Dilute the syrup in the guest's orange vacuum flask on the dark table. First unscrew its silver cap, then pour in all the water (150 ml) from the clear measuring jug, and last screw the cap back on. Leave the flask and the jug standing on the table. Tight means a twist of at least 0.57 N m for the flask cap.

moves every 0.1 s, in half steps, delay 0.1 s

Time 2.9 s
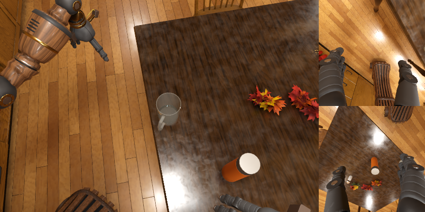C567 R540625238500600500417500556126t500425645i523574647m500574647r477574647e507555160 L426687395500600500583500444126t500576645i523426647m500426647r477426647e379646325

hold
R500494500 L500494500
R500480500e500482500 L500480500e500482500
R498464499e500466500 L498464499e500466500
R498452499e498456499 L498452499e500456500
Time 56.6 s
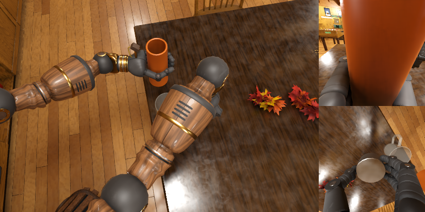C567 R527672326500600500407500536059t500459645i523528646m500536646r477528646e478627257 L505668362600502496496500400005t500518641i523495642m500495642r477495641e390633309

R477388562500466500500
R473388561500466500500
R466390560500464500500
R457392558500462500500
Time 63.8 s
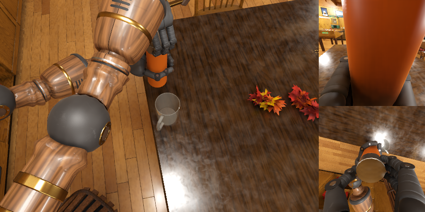C567 R494636360501600500547500412059t500459645i523527646m500536646r477528646e464593281 L504668361600502493493500400003t500517642i523497642m500497642r477498641e390632310

R498498499500498500500 L498498499500500500500
hold
hold
R500500497
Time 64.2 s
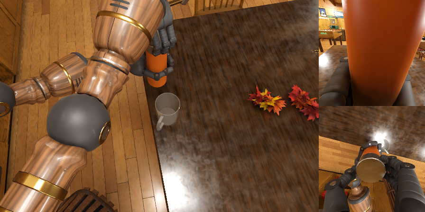C567 R494636360500600499549499413059t500459645i523527647m500536646r477528646e464592281 L504668361600501492492500400003t500517642i523497642m500497642r477498641e390631311

hold
Lt500491496i500502499m500503499r500502499
Lt500498500i500501500m500501500r500501500
L497498500t500501500i500499500m500499500r500499500
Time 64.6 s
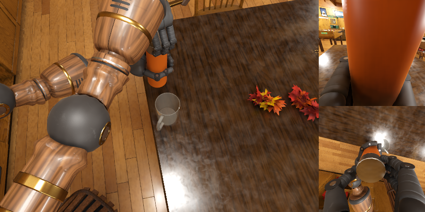C567 R494636360500600499548499412059t500459645i523527647m500536646r477528646e464592281 L504668361600501492492500400004t500518642i523497642m500496642r477497641e390631311

Lt500502500i500498500m500497500r500497500
Lt500502500i500497500m500496500r500496500
Lt500505500i500490501m500490501r500490502
Lt500518501i500473503m500474503r500479504
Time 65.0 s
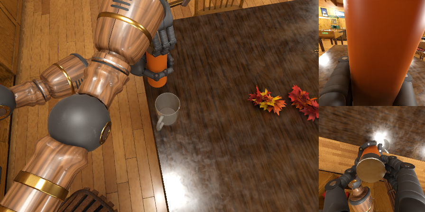C567 R494637360500600499548499412059t500459645i523527647m500536646r477528646e464593281 L504668361600501493493500400014t500522643i523492642m500491642r477492641e389632310

R498492499 L497502497t500529502i500466504m500470504r500469505
R501494498 L498502499t500531502i500470504m500470504r500470505
Lt500528501i500471501m500470501r500468501
Lt500526500i500472500m500471500r500470500
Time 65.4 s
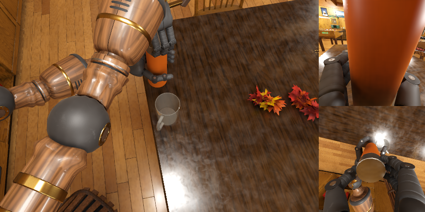C567 R494637360500600500547499412059t500459645i523527647m500536646r477528646e464593281 L504668361600502493493500400081t500553645i523455647m500455648r477457648e389633310

R498492499 Lt500513500
Lt500507499r500488499
R496494499 L496498499
hold
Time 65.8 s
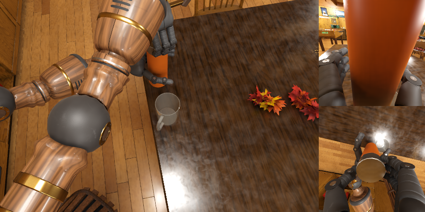C567 R494637360500600500547499412059t500459645i523527647m500536646r477528646e464593281 L504668361600502493493500400113t500566645i523435647m500435647r477435647e389633310

L496498499
L496498499
L493498499t500501500
L484496500
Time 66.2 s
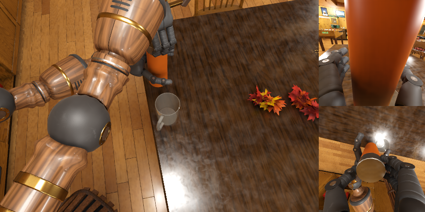C567 R494637360500600500548499412059t500459645i523527647m500536646r477528646e464593281 L503668361600502493493500400114t500567645i523435647m500435647r477435646e388634309

L467498501
L449498501
L431498503
R505494494500498500500 L421496505
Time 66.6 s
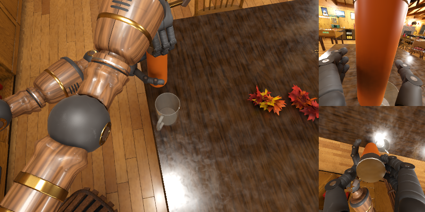C567 R494637360500600500548499412059t500459645i523527647m500536646r477528646e464593281 L492668362600502493493500400115t500567645i523435647m500435647r477435646e380644303

R523500483502496501500 L419496504
R547508467503496500500 L422498504
R571518453501496498500 L432498505
R584518441500496500500 L443496501
